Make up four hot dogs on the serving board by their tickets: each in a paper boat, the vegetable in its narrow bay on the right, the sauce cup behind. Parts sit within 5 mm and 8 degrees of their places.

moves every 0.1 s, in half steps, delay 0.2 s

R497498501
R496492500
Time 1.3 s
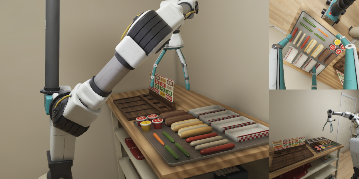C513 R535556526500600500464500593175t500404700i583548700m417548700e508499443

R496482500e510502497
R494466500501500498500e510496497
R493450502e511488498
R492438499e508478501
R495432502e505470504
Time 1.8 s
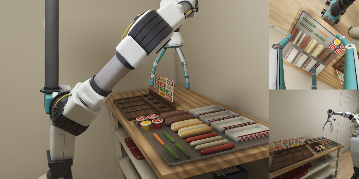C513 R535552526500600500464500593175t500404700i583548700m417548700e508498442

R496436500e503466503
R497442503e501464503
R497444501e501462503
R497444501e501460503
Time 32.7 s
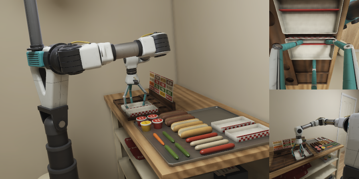C513 R486612649498600508403496525095t500446699i547527699m453527699e521517564

Rt500501500i499499500
Rt500506500i496497500m504497500
hold
Ri496497500m504497500
Rt500503500i496498500m504497500
Rt500507499i492496499m510494499
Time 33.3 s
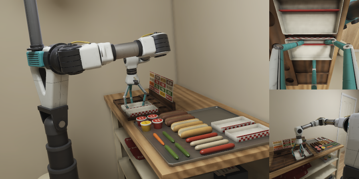C513 R486612649498600508403496525088t500451699i543525699m455526700e521517564

Rt500507500i493497500
R497492501t500508500i492497500m512493499
R497484501t500506500i494499500m509494499
R497480501t500503500i497501500m507494500
R496482500t500501500i499502500m505495500
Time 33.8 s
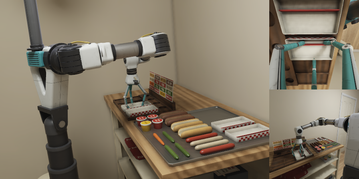C513 R486612649498600508403496525082t500455699i540522699m456526699e521517564

R496486499i500503500m504495500
Rt500501500i500501500m504497500
Rt500501500m504498500
Rt500499500i501500500
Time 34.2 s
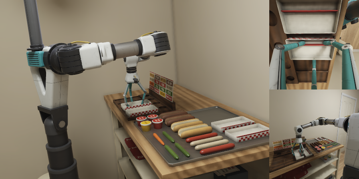C513 R486609649498600508403496525082t500454699i540523699m456525700e521516564

Ri501501500m503498500
hold
Rm502498500
R497498501
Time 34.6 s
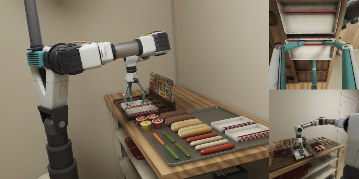C513 R486609649498600508403496525084t500453699i541523699m456526700e521516564

hold
Rm502499500
hold
R498504499498500499500t500501500
R499512497m502498500
R499516497i499501500m503498500
R499514497
R498508499m502498500
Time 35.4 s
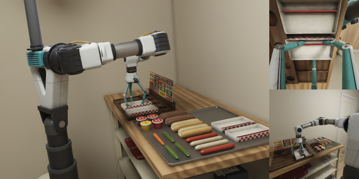C513 R486610649498600507403496525084t500453699i541523699m456526700e521517564

Ri500501500
hold
hold
Rm502499500
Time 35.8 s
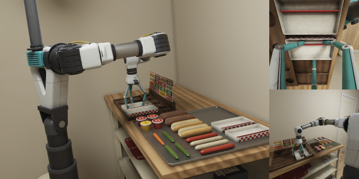C513 R487612649498600507403496525085t500453699i541523699m455527700e521517565

Ri500501500m501500500
Rt500499500m499500500
Rt500498500i501501500m498501500
Rt500497500i502501500m498501500
Rt500497500i503502500m498501500
Rt500494500i505503500m497502500
R498498499m498501500
Ri503502500m500499500
Ri501501500
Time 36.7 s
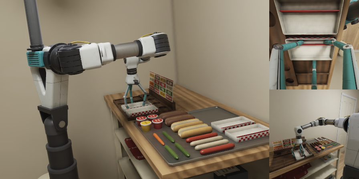C513 R487612649498600507403496525096t500446699i546526699m452528700e521517565

R498494499
R497476501
R499456497
R509434488
R526428471
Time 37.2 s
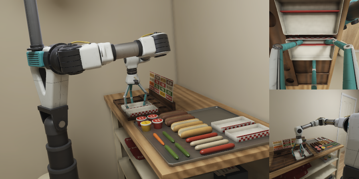C513 R487611649498600507403496525096t500446699i547527699m452527700e521516564

R555438446
R580460424e528482399
R600480407e528494382
R606492401e524500376
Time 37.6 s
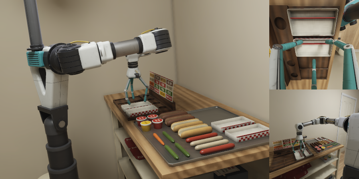C513 R492601644498600507403496525096t500446699i547527699m452527700e524512554

R607498399e515506377
R607500399
R605500399
R605498399
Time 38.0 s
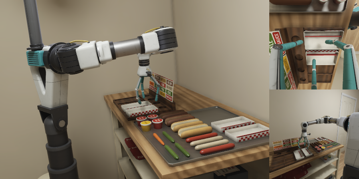C513 R510599628498600507403496525096t500446699i547527699m452527700e527512534

R607498399
R607498399
R607500399e487510405
R607500399e484508413
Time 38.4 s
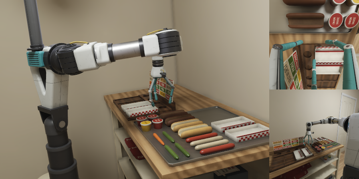C513 R527599611498600507403496525096t500446699i547527699m452527700e527514516

R607500399e482508423
R607498399e481510431
R607500399e483510438
R607500399
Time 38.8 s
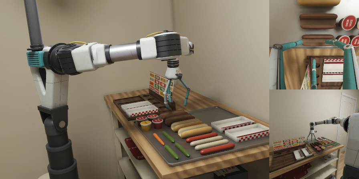C513 R545600595497600507403496525096t500446699i547527699m452527700e524515503

R607500399
R607498399
R607498399501502498500
R607498399
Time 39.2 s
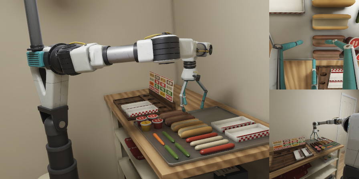C513 R563600579497600507403496525096t500446699i547527699m452527700e522517495

R607500399
R604502402
R594506412e506504513
R580510424
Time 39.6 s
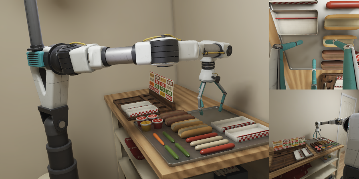C513 R581601562497600508403496525096t500446699i547527699m452527700e521518493

R558516443
R536520462
R519516479
R508510490
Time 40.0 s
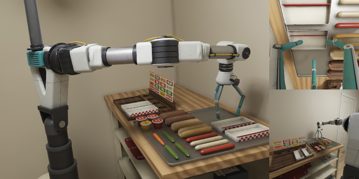C513 R594603550497600508403496525096t500446699i547527699m452527700e521519495

R501504496
hold
hold
hold
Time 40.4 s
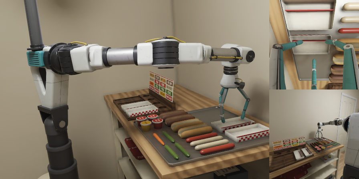C513 R596605548498600507403496525096t500446699i547527699m452527700e522520495

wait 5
R496508499
R498520499500498500500
R498532499
R500534500
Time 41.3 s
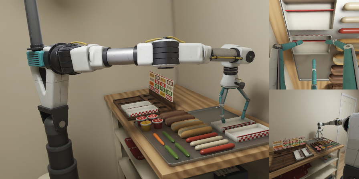C513 R596606548498600507403496525096t500446699i547527699m452527700e522520495

R498532499
R498524499
R496514499
hold
